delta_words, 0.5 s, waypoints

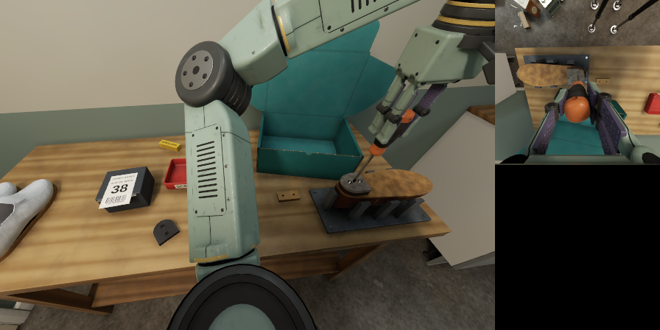R 267 188 276, 2 100 2, -99 2 -10, 33. Base. Head -4 46. Camera 499, 0 72 69, 100 0 0

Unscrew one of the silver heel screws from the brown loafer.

R right 1 down 1 away 6 tipaway 1 cw 59 tipleft 2 close 9 B500500500 E499499
